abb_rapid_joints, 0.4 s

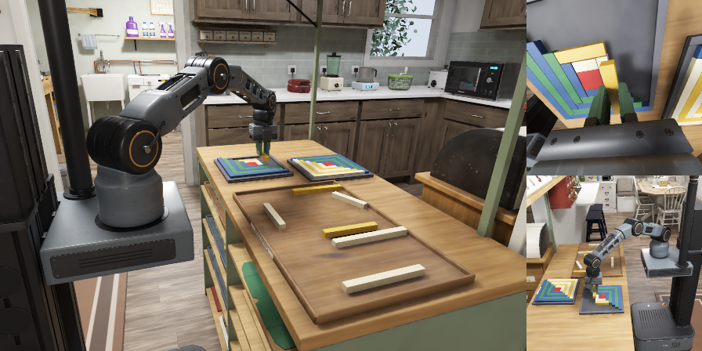R joints -41 59 54 -1 66 132, 539 398 71, 0 0 -100, 100 -2 0, 17. Torso joints 512. Base. Camera 103 -757 435, 33 88 -35, 94 -35 2
MoveAbsJ [-40.7,59.1,54.4,-0.5,65.9,131.8], vmax, fine, tool0;
g_MoveTo 16.6;
Set_torso [511.5];
Set_base [0.0,0.0,0.0];

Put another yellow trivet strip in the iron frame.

MoveAbsJ [-41.6,66.8,42.3,-0.5,70.4,132.6], vmax, fine, tool0;
g_MoveTo 0.0;
